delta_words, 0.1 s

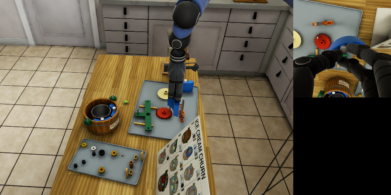R 127 721 816, 2 100 0, -9 0 -100, 0, tips 0 -10 174, 15 17 177, -15 0 174. Base. Camera 947, 1 67 74, 100 -1 0

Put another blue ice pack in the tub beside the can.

R left 63 up 10 away 5 ccw 18t500516492i500484494m500493497
